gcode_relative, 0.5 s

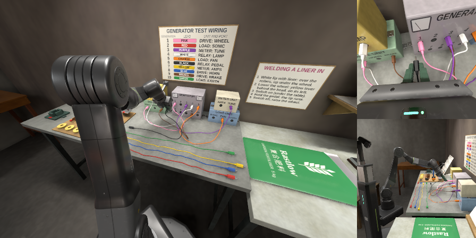R 464 -483 113, 24 -56 -79, -91 -41 1, 15. Base. Head -42 34. Camera -104 -61 500, 61 -55 -57, -67 -74 0

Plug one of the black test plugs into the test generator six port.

G91 G1 X-4.9 Y-28.1 Z-54.2 A0.3 B-0.3 C5.3 S0.0
